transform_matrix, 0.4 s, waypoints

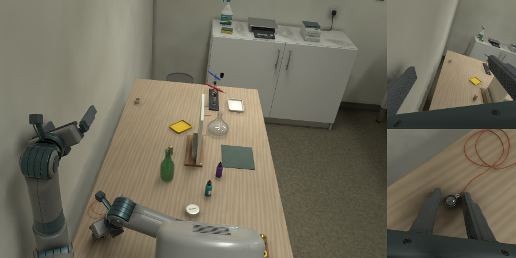R 617 328 19, 38 38 -84, 71 -70 0, 38. L 662 407 449, 99 6 -15, 12 -89 43, 128. Base. Camera -267 38 1067, 84 1 -55, 6 -99 8
right matrix: 0.593 0.711 0.379 0.617 0.600 -0.704 0.381 0.328 0.537 0.001 -0.843 0.019; gripper: 0.038
left matrix: 0.112 0.118 0.987 0.662 0.443 -0.895 0.056 0.407 0.889 0.431 -0.153 0.449; gripper: 0.128
base: 0.000 0.000 0.000

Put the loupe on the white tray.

right matrix: 0.593 0.711 0.379 0.617 0.600 -0.704 0.381 0.328 0.538 0.002 -0.843 0.018; gripper: 0.000
left matrix: 0.112 0.117 0.987 0.662 0.442 -0.895 0.056 0.407 0.890 0.430 -0.152 0.449
